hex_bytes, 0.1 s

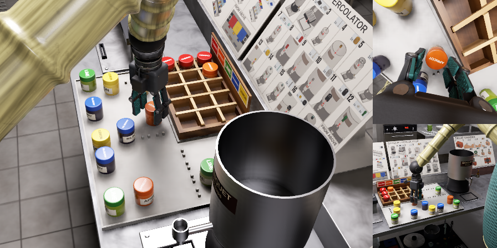R -73 783 863, 0 100 0, 85 0 -53, 54. Camera 842, 2 69 72, 100 -2 0

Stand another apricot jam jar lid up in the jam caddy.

802804802800800800B2B
